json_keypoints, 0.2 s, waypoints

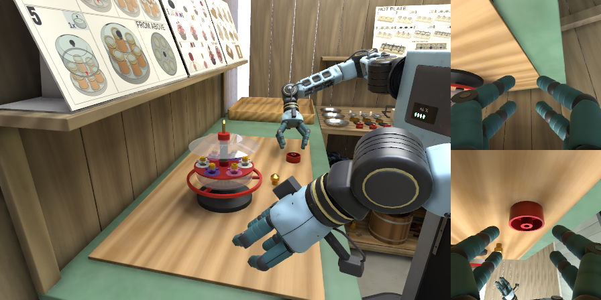R 254 -422 71, 19 64 -74, -96 28 0, 62, tips 18 -39 131, 19 39 131, -19 39 131, -19 -39 131. L 609 150 146, 43 -52 -74, 77 64 0, 24, tips 18 20 131, 19 -20 131, -19 -20 131, -19 21 131. Base. Camera 731 470 427, -22 -91 -36, -97 23 -1
{"right": {"points": [231.4, -499.7, 160.1, 293.7, -433.8, 71.3, 214.7, -410.7, 71.1], "thumb": [18.2, -39.3, 130.9], "index": [18.6, 39.3, 131.4], "middle": [-18.6, 39.3, 131.0], "ring": [-18.6, -39.4, 131.0]}, "left": {"points": [557.3, 212.3, 234.7, 626.1, 164.2, 146.1, 591.9, 135.8, 146.1], "thumb": [18.5, 20.3, 130.6], "index": [18.6, -20.4, 130.8], "middle": [-18.6, -19.9, 131.1], "ring": [-18.6, 20.7, 131.0]}, "base": [0.0, 0.0, 0.000]}

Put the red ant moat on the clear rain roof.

{"right": {"points": [231.9, -497.7, 155.3, 293.4, -431.2, 66.4, 213.8, -408.9, 66.5], "thumb": [18.2, -39.4, 130.9], "index": [18.6, 39.6, 131.4], "middle": [-18.6, 39.9, 131.0], "ring": [-18.6, -39.6, 131.0]}, "left": {"points": [557.2, 212.6, 234.9, 625.9, 164.4, 146.3, 591.8, 136.0, 146.3], "thumb": [18.5, 19.9, 130.7], "index": [18.6, -20.2, 130.7], "middle": [-18.6, -20.3, 131.2], "ring": [-18.6, 20.8, 131.0]}}
